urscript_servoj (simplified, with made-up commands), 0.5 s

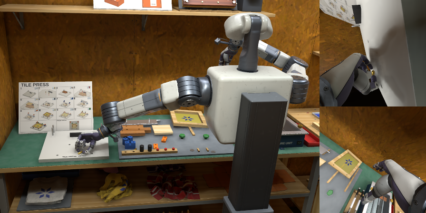R joints 91 33 -67 97 -119 94 -124, 612 -125 406, 0 0 -100, 100 0 0, 96, tips 15 -12 123, 21 106 124, 4 106 125, -13 107 122, -28 104 102. L joints 42 58 -74 66 18 -87 58, 422 669 23, -63 53 -56, -64 -77 0, 10, tips 17 -29 106, 18 -65 108, 7 -43 74, -10 -40 66, -21 -39 60. Torso joints 821. Base. Camera -1130 549 869, 92 -17 -36, -17 -99 4
right: servoj([1.5850, 0.5824, -1.1695, 1.6939, -2.0814, 1.6476, -2.1570])
right: rq_move(0)
right: set_thumb([0.015, -0.012, 0.123])
right: set_index([0.021, 0.106, 0.124])
right: set_middle([0.004, 0.106, 0.125])
right: set_ring([-0.013, 0.107, 0.122])
right: set_little([-0.028, 0.104, 0.102])
left: servoj([0.7365, 1.0210, -1.2849, 1.1450, 0.3102, -1.5197, 1.0050])
left: rq_move(227)
left: set_thumb([0.017, -0.029, 0.106])
left: set_index([0.018, -0.065, 0.108])
left: set_middle([0.007, -0.043, 0.074])
left: set_ring([-0.010, -0.040, 0.066])
left: set_little([-0.021, -0.039, 0.060])
set_torso([0.821])
set_base([0.000, 0.000, 0.0000])

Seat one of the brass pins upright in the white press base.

right: servoj([1.5853, 0.5804, -1.1700, 1.6917, -2.0818, 1.6477, -2.1574])
left: servoj([0.7359, 1.0195, -1.2853, 1.1422, 0.3104, -1.5177, 1.0047])
left: rq_move(253)
left: set_thumb([0.017, -0.035, 0.106])
left: set_index([0.019, -0.055, 0.108])
left: set_little([-0.021, -0.040, 0.060])
set_base([0.000, 0.000, -0.0001])
